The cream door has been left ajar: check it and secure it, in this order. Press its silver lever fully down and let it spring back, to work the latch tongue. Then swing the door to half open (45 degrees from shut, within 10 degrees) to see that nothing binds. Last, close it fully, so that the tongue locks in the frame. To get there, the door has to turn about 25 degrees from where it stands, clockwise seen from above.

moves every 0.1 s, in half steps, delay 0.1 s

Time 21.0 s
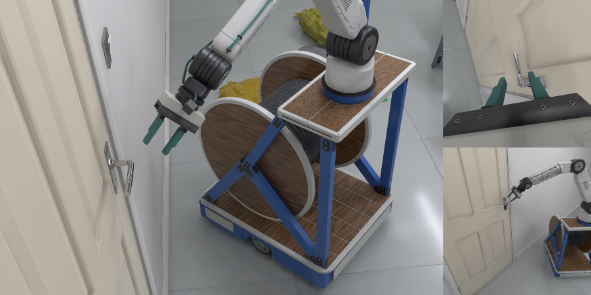C540 R444720516437568461428431495046

hold
hold
hold
hold
hold
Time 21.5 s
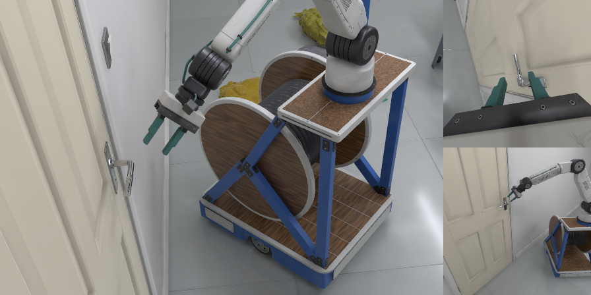C540 R444720516437568461428431495046

hold
hold
hold
hold
hold
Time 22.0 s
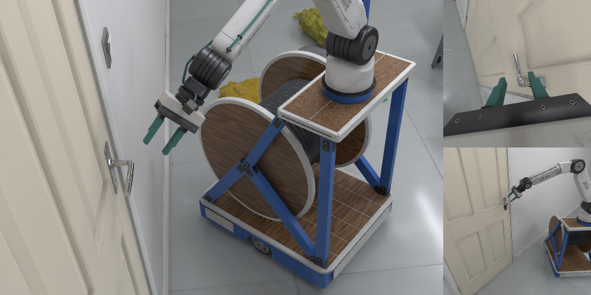C540 R444720516437568461428431495046

done
